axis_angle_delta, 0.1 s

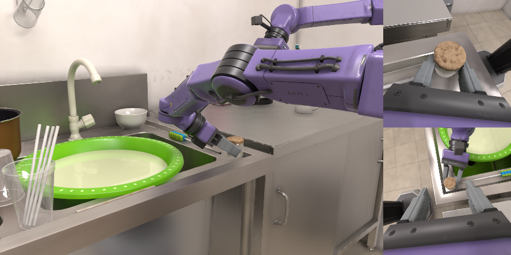R 579 -17 612, 2 64 -77, 100 -4 0, 70. L 585 58 411, -37 -73 -58, -89 45 0, 46. Camera -57 762 725, 73 -63 -26, -65 -76 0

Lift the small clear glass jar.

right position: -0.1 1.0 -1.1
left position: 0.1 0.2 4.0; rotation: 0.00 0.01 1.00 5.6; gripper: 3.2
